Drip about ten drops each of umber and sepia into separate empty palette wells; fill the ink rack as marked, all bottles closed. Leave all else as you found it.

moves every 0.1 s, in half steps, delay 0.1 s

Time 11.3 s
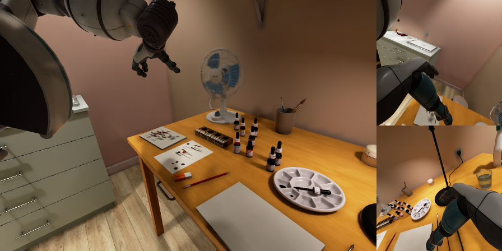C524 R569568277468551580595512529119t521486652i530630654m506630655e491621190 L471518430526567569593500464119t521513652i530370654m506370654e380453407

hold
B498502505
B494506519
B489512536
B484516552
B480519561
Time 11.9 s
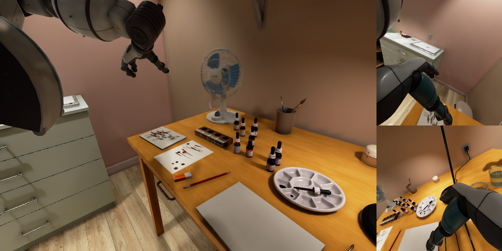C524 R563568290463551578592513536119t521486652i530630654m506630655e491621195 L455518435521567571596500472119t521514652i530370654m506370654e369453406

B479520565
B481520561
B484517552
B488512538
B494506520
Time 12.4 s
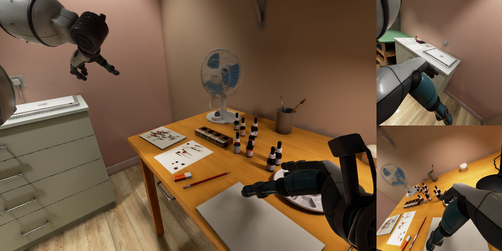C524 R538568327447551567582512556119t521486652i530630654m506630655e489621219 L401518445506567574600499492119t521514652i530370654m506370654e323453397

hold
hold
hold
hold
hold
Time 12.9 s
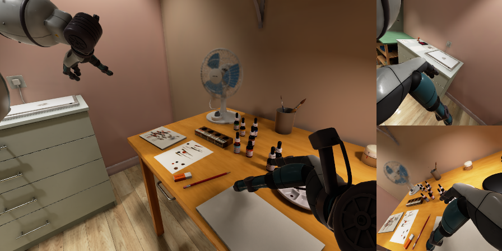C524 R536568329445551566581513557119t521486652i530630654m506630655e488621222 L397518445504567574600500495119t521514652i530370654m506370654e317453395

hold
hold
hold
Li499500500m500502500
Li497500500m500524498
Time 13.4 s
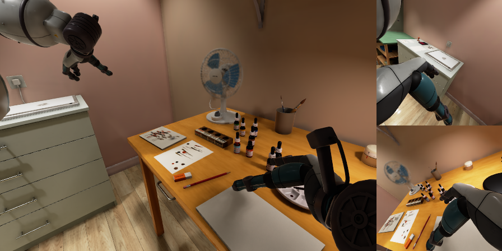C524 R536568330446551566581512557119t521486652i530630654m506630655e488621222 L396518445504567574600500495119t521514652i530370654m506370654e316453395

Li494500500m500554482
Li493500499m502567454
Lm503550448
Lm502523462
Lm501506484
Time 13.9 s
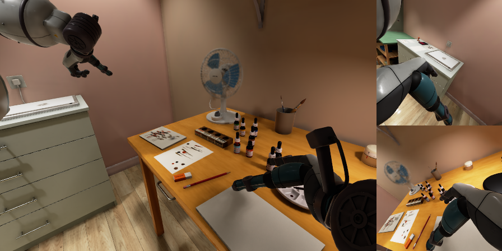C524 R536568330446551566581512557119t521486652i530630654m506630655e488621222 L396518445504567574600500495085t521514652i522374654m508443607e316453395

Lm500502492
Lm500500494
hold
Ri501500500m501500500
Ri503500500m502500500
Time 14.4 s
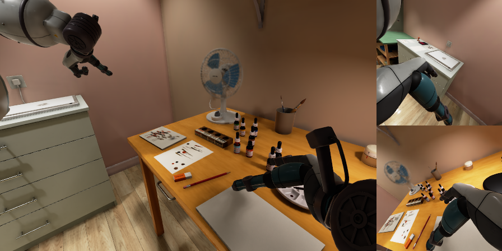C524 R536568330446551566581512557119t521486652i530630654m506630655e488621222 L396518445504567574600500495083t521514652i522374654m508445594e316453395

Rm503500500
Ri503501500
hold
hold
hold
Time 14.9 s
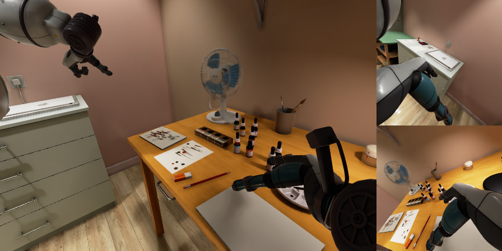C524 R536568330446551566581512557119t521486652i534630653m509630655e488621222 L396518445504567574600500495083t521514652i522374654m508445593e316453395

R503498499i500497501 Li499501500
R510484499504506500500t500503501i500494501m500496500 L509500496496498495500t500497501i499504500e504498502
R521468495512514504500t500507501i500491501m500493500e493502508 L521500491490496490500t500493501i500507500e511494506
R537448490521524507500t500510501i500490500m500490500e499498486 L538500484481492481500t500490501i500507499e519482506
R551436485530532507500t500511501i500490500m500489500e491502484 L554502477472488471500t500489501i500507499e527468501
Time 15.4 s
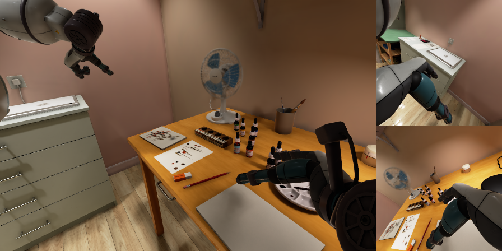C524 R539563329449546573585511552112t522491653i534622655m509625654e488621223 L399518443506570571600494497075t522509653i521382656m508445593e317453396

R558450477537534507500t500510500i500490500m500489500e464510474 L573502466465486463500t500490500i500507499e532452492
R556476471544532508500t500511500i500489500m500489500e435516460 L582502462460484456500t500489500i500509500e532450488
R549514468545526506500t500511500i500489500m500489500e409520449 L584502461458482452500t500489500i500510500e518490505
R540540467543520505500t500511500i500489500m500489500e404516446 L584504461456482451500t500489500i500511500
R528544474532514504500t500511500i500489500m500489500e428506443 L584506466455484453500t500489500i500511500
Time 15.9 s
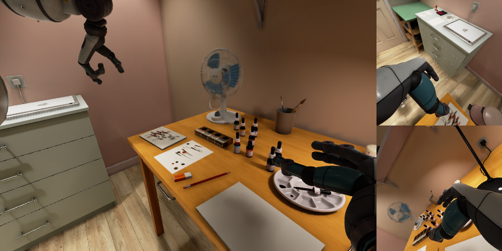C524 R553554324468517593595503532082t522506653i534607655m509610654e478623214 L418519434523583550592465517054t522494653i522394655m508445593e325444396

R517534484521508502500t500510500i500489500m500489500e455502462 L584508466455484453500t500490500i500511500
R509520491511504501500t500509500i500495500m500488500e474502486 L584508461456482451500t500490500i501511500
Rt500509500i500495500m500495500e487502500 L584508461456482451500t500491500i501511500
Rt500502500i500497500m500495500 L582510462458484452500t500490500i501505500
R500502500t500503500i500497500 L583512463458484452500t500491500i500504500
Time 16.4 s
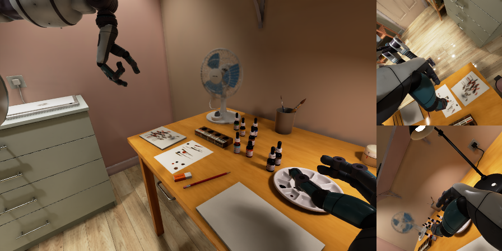C524 R558560320475500597597500525051t522522653i534594655m509593655e467624206 L444521422556580522562442553028t522477653i523412655m508446593e324462407

Ri500498500 L584512461456482451500t500492498i501510498m500500498
Rt501514498i499493499m500493499 L584512461456482451500t500501500i500501500m501500500
Rt500502500i500499500m501500500 L585514460456482451500t500499500i500499500
Ri500501500m500501500 L586514458458484452500t500494499i500505499m500501500
L578512460463484455500t502478495i503520495m500500496
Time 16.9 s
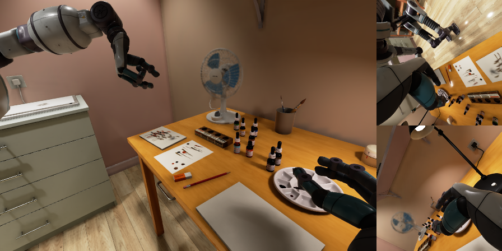C524 R558560320475501597597500525039t522529653i533588654m509589654e467624206 L468524411583555507526450583020t521471653i523415654m509446593e323490415

L568510466466486461500t500499500i500498500m499500500
L548508478475490471500i499491502
L533508486484494480500
L515504492m500500501
hold
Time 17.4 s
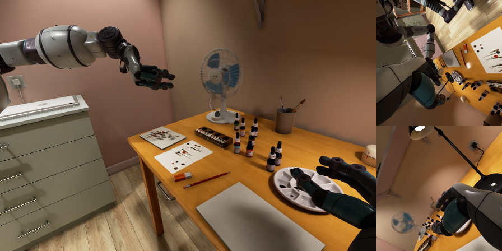C524 R558560320475501597597500525046t521525653i534591655m509591654e467624206 L482525404594533505506467594017t521468653i523415655m508446593e323495416

L500500500501500498500t500501500
L500502500
hold
hold
hold
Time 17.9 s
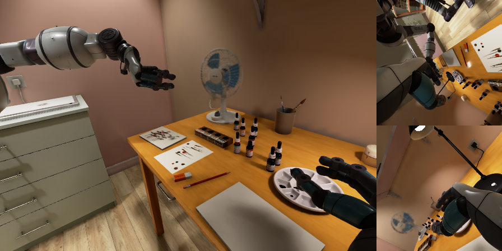C524 R558560320475500597597500525046t521525653i534591655m509591654e467624206 L483525404595532506506467594018t521469653i523415655m508446593e323495416

L500498500498500499500
L504494500496498498500
L514488503491494495500
L523478508484490491500
L530470512477488488500
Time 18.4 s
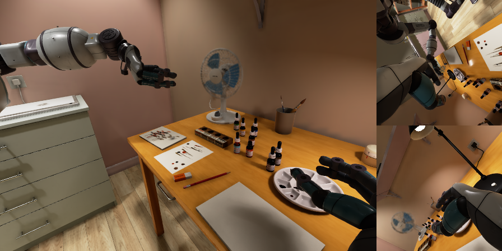C524 R558560320475500597597500525046t521525653i534591655m509591654e467624206 L485523404595530507502471596018t521469653i523415655m508446593e323496416

L537460515473484483500
L544452524468480480500
L548446533460476481500
L552444542452472479500
L556444553448470479500
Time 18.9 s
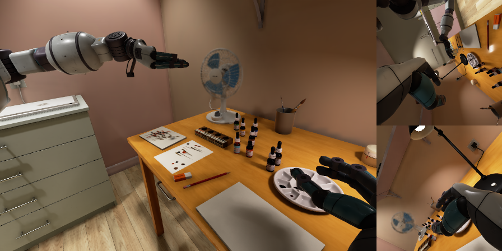C524 R558560320475500597597500525046t521525653i534591655m509591654e467624206 L496511411597520517482503598018t521469653i523415655m508446593e327504419

L556448564442468480500e537552520
L556456573437466482500e540550519
L557468581432464486500e546548520
L557484583430466492500
L558500581427466497500
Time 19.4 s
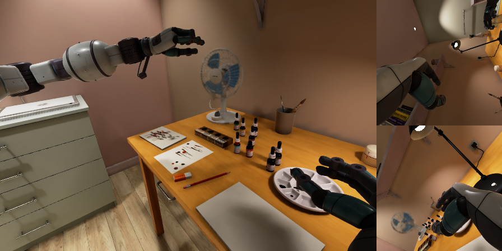C524 R558560320475501597597500525046t521525653i534591655m509591654e467624206 L510500430591522535459557571018t521469653i523415655m508446593e337516424

L559520575426468503500e566554520
L559538564425470507500e572552518
L559556546424474514500e571554516
L560568528426478519500
L558576506429482523500
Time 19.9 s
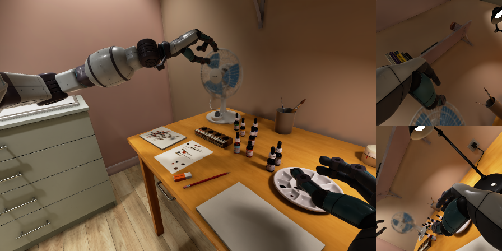C524 R558560320475501597597500525046t521525653i534591655m509591654e467624206 L526510446579553531442581507018t521469653i523415655m508446593e354528430

L552580487433486527500e574534510
L536580479435490528500
L520574476436492529500
L507566474441492529500
L501558469448494529500
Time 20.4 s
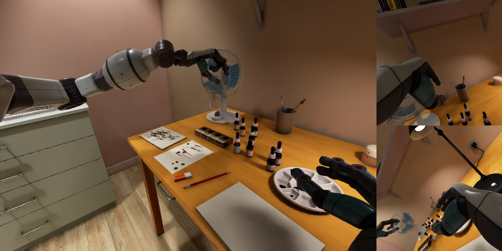C524 R558560320475500597597500525046t521525653i534591655m509591654e467624206 L535532441559581496426552456018t521469653i523415655m508446593e371535432

L498548465454496525500
L499540463458498523500
L496532466464500521500
L495526468469500520500
L495518472477500517500
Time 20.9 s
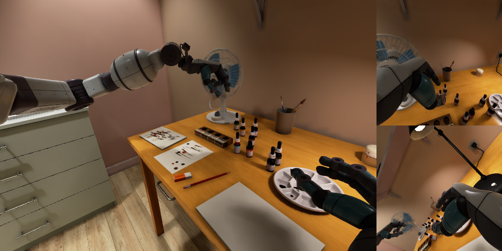C524 R558560320475500597597500525046t521525653i534591655m509591654e467624206 L533544430541584464421514441018t521469653i523415655m508446593e378537433

L496512478483502514500
L497508485489502508500
L499506493494500503500
hold
L500500500
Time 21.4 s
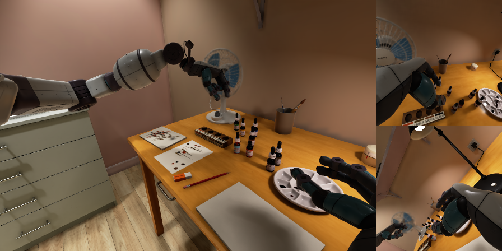C524 R558560320475500597597500525046t521525653i534591655m509591654e467624206 L532547426535582454420500440018t521469653i523415655m508446593e381538433

hold
hold
L506504497500504500500
L516508491500510500500
L535516482502518501500
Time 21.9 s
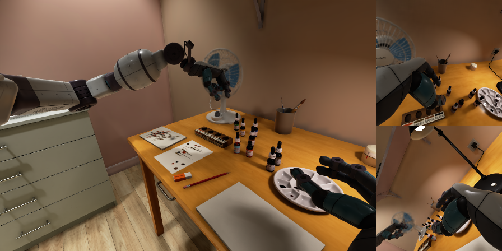C524 R558560320475500597597500525046t521525653i534591655m509591654e467624206 L533547425534582453419500442018t521469653i523415655m508446593e382538433

L551526473502528501500
L571536461502538501500
L586542454502546501500e613526484
L597546446502552501500e634522475
L601550443503554499500e647520463
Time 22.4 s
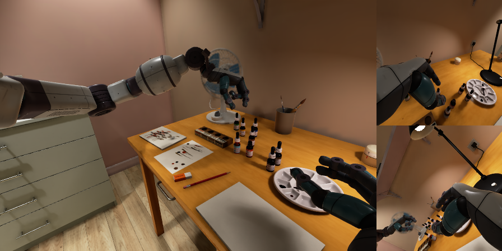C524 R558560320475501597597500525046t521525653i534591655m509591654e467624206 L550556415515583446404500472018t521469653i523415655m508446593e402544430

L601550443503554499500e650514454
R500500500502500501500 L595548447503550499500
L579538454503542499500
L564530462504534497500
L543522475504524497500
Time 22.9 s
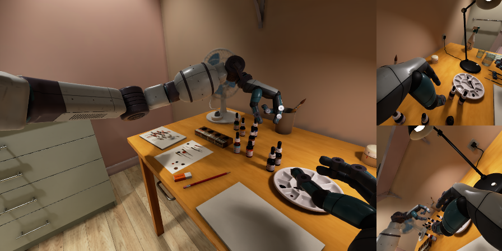C524 R558560320475500597597500525046t521525653i534591655m509591654e467624207 L573568401490583446401500517018t521469653i523415655m508446593e441546418

R498500499 L526514485503514499500
L512506495
hold
hold
hold
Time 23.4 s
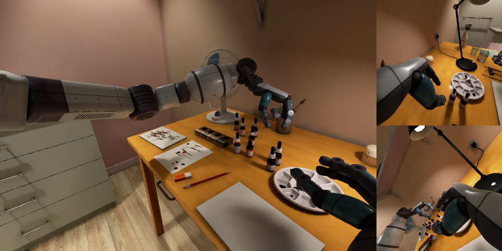C524 R558560320475500597597500525046t521525653i534591655m509591654e467624206 L578571398486584448404500526018t521469653i523415655m508446593e452545412

L499508490
L497518480
L495530468
L493540458
L492546455e482528499
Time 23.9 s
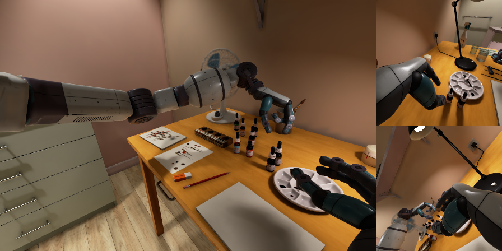C524 R558560320475500597597500525046t521525653i534591655m509591654e467624206 L577576392486584448403500526018t521469653i523415655m508446593e451548412

L493542458
L494536465
L494530474t500499500i500502500
L495520484t500496500i500505500
L499512490i500505500
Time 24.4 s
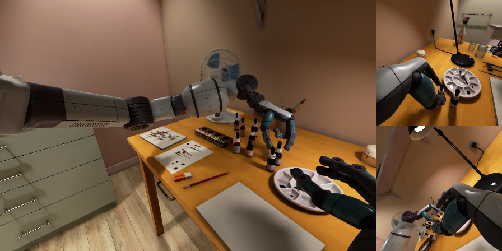C524 R558560320475500597597500525046t521525653i534591655m509591654e467624206 L575585383486584448403500526018t521469653i523415655m508446593e447555411

L500506496t500496500i500505500
Lt500497500i501505500
Lt500497500i501505500
Lt500497500i501505500
Lt499497500i500505500
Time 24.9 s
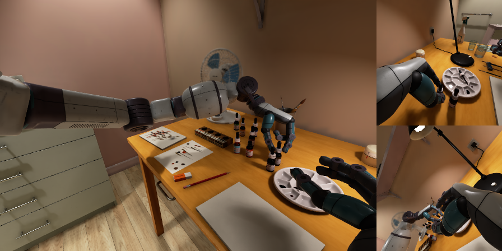C524 R558560320475500597597500525046t521525653i534591655m509591654e467624206 L575587382486584448403500526008t522463653i524423655m508446593e446556411

Lt500501500i500501500
Lt500496499i500505498m500500499
Lt501492498i501509497m500501496
Lt501487497i502512496
L500492500t501487496i502512496m500500496
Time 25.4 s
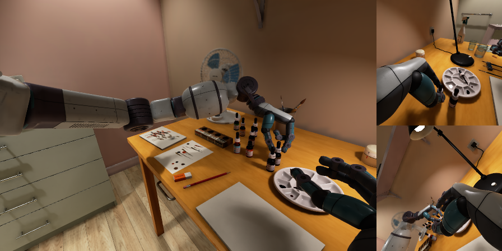C524 R558560320475500597597500525046t521525653i534591655m509591654e467624206 L575587382486584448403500526006t521463653i524426655m508446591e446556411

L500478500t501486496i502513496m500500496
L500458500m500500496
L500440500t503487497m500500496
L498424499502502501500m500500496
L497416496e509458512
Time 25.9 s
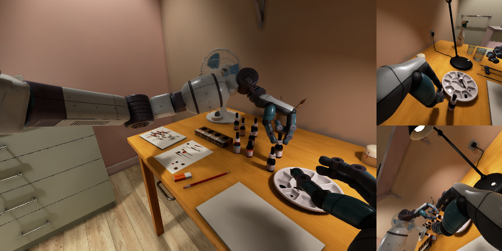C524 R558560320475500597597500525046t521525653i534591655m509591654e467624206 L575576382486584448403500526004t520461652i524426655m508446585e447553412

L493422483500508500500m500500496e513460509
L487434466500516500500
L479452441499526502500
L474468422499534502500t504487497m500499498
L467480401498542499500
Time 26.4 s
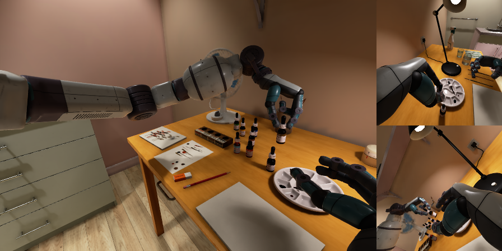C524 R558560320475500597597500525046t521525653i534591655m509591654e466624206 L571559373478585451408500540004t520461653i524426655m509446580e451545413

L462486389500548500500e537502474
L459490382499552502500e545500467
L459488382499552502500e548500462
L462490393499546502500e546502461
L469494410499538502500e540502465
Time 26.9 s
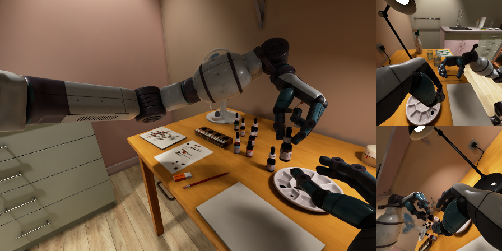C524 R558560320475500597597500525046t521525653i534591655m509591654e467624206 L560555344460585465434500575005t521461653i524426655m509445579e460545406

L478496436499528502500
L485496460499518502500
L493498480497508501500
hold
hold
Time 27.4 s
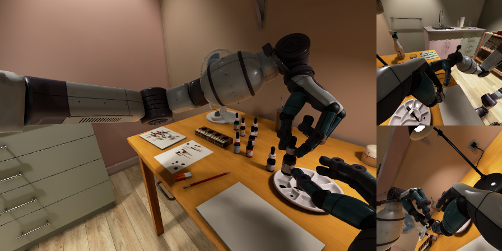C524 R558560320475500597597500525046t521525653i534591655m509591654e466624206 L555554332454584473449500586005t521461653i524426655m509445579e467546399

hold
hold
hold
hold
R497504505
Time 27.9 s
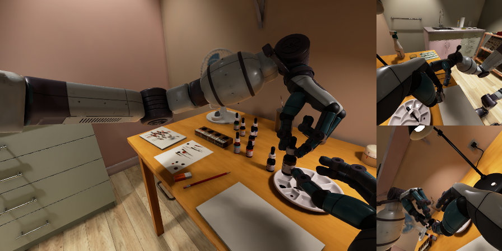C524 R558560320475500597597500525046t521525653i534591655m509591654e466624206 L555554332454584472449500586005t521461653i524426655m509445579e467546399

R493510512
R489516521
R485518528e497500494
R483516536e510496485
R485510540t500502500i500498500m500498500e509500500
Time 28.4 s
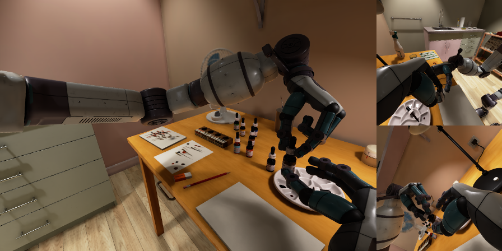C524 R555564325475500597597500525046t521525653i534591655m509591654e465624207 L555554332454584472449500586005t521461653i524426655m509445579e467546399

R490504531t500506500i500495500m500495500e502502517
R494500519i500495500
R497500510t500505500i500495500m500495500
Rt500504500i500495500m500495500 L500500500
Rt500504500i500495500m500495500
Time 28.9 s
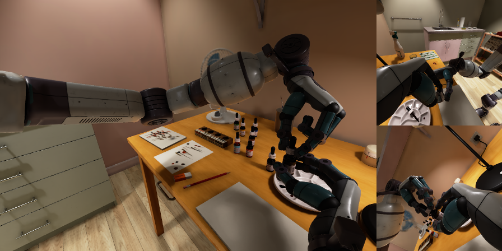C524 R553565331475500597597500525034t522531653i534585655m509585654e466625209 L555554332454584472449500586005t521461653i524426655m509445579e467546399

Rt500505500i500495500m500495500
Rt500505500i500495500m500495500
Rt500505500i500495500m500495500
Rt499500500i500495500m501500500
Rt500502500i500499500m500499500
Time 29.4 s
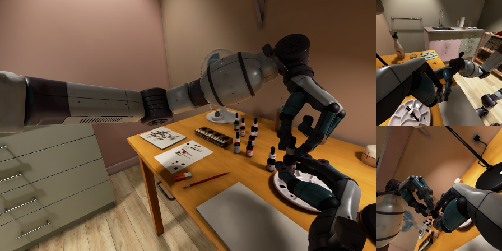C524 R553565331475500597597500525023t522536654i534578655m509579655e466625209 L555554332454584472449500586005t521461653i524426655m509445579e467546399

Rt501514496i499495498m500494497
Rt502527491i498489496m499488495
Rt503534487i498484494m499485493
hold
Rm499484493 Lt504484495i503515495m500499500
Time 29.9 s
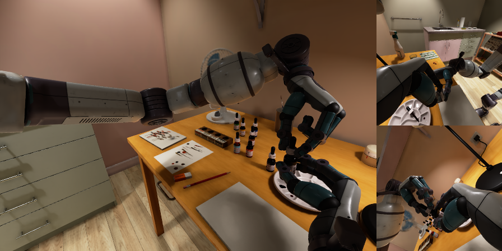C524 R553565331475500597597500525019t521538653i534577654m509578654e466625209 L555554332454584472449500586005t521461653i524426655m509445579e467546399

L499500502500490500500t505478493i504521492
L498500504502474501500t505477492i504522491
L494500506502452501500t504477492i503524491
L493498508500434500500
L491498509498426499500e404520560
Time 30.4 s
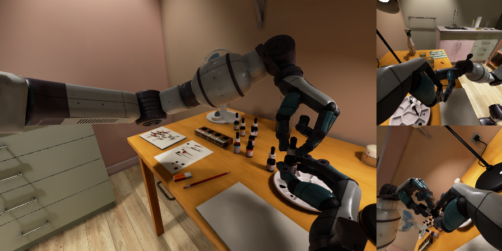C524 R553565331475500597597500525019t521539653i534577654m509578654e466625209 L555554332461584463429499570004t519459652i524426655m509444579e461548404

L490500506498428499500
Rt504530489i497482494 L493500505498442499500t510478493
L496502503500462500500
L498502504501480498500
L499502502
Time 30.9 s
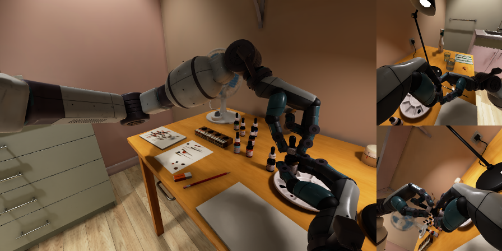C524 R553565332474500597597500526016t522541652i534577655m509577654e466625209 L554554333484584449404500529003t517459652i524426655m509444579e442551415

L499502502500498500500t512478493
hold
L500500500500500500500
hold
hold
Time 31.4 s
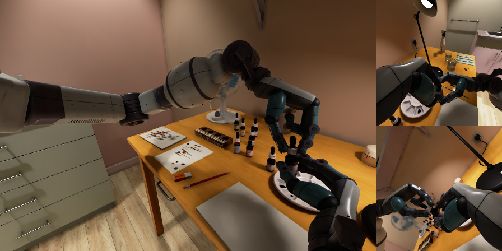C524 R553565332474500597597500526016t522541652i534577655m509577654e466625209 L555554333486584448404501527003t517459652i524426655m509444579e441552415

hold
L499500502502502501500t511481494i504520493
L499502502501506503500t504492498i501509497
Lt500501500i499500500
L501500503500502500500i499499500
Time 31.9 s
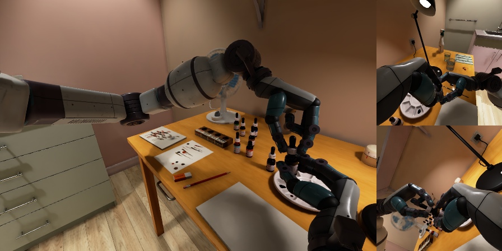C524 R553565332474500597597500526016t522541652i534576655m509577654e466625209 L554554333484584449405500530004t517459652i525425655m509444579e442552415

Lt501501500
L499500502503500499500t501501500i500500499
Rm499487495 L499498497511504497500t501503500i500499499
L498492495523512492500t501507500i498494499m500500502
R501498498500500500500 L498482492540522485500t502507501i498492499m500502505
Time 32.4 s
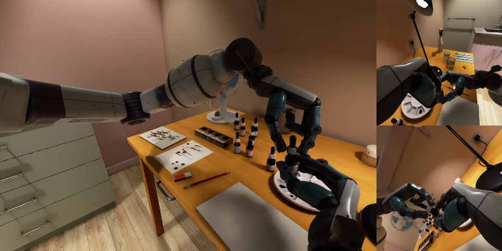C524 R553565332475500597597500525016t522541652i534576655m509577653e466625209 L554554333484587454406500533008t517462652i524422655m509444579e443551415

L494474490551530477500t503505501i499493499m500502509
L492470489550536475500i500497500m500501505
L492474489543540475500i500500501m500500503e527446501
L497482494528540481500i500502501m500500503
L498492499516536488500t501500500m500500503
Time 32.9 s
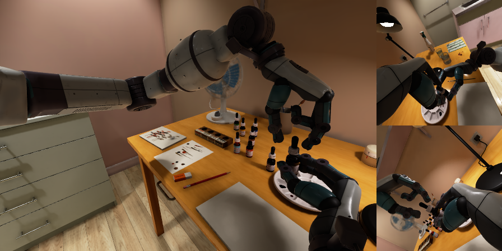C524 R553564331475500597597500525016t522541652i534576655m509577654e466625209 L554548332497600496420500561017t520468653i523414655m509446587e451537415

L500498500505526496500m500500503
L500498500500516500500m500500503
L500500500500508500500
Lm500500503
Lm500499502
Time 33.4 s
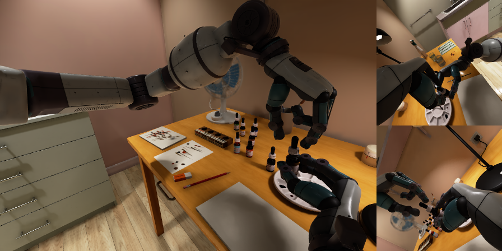C524 R553564331475500597597500525016t522541652i534576655m509577654e466625209 L554548332500600500432500574016t521468653i523416655m509446591e453535415

hold
hold
Lt500505501i500493501m500500505
Lt500518503i500478502m499498523
Lt500533502i507465501m497473550
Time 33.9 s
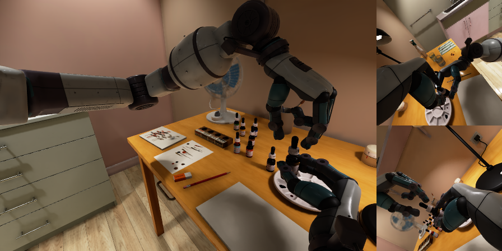C524 R553564331475500597597500525016t522541652i534576655m509577654e466625209 L554547332500600500432500574021t521470653i523412656m509446596e453535415

Lt501537499i507464498m497441555
Lt501530496i507475496m501429537
Li506488497m503455514
Lt500507498m503475500
hold
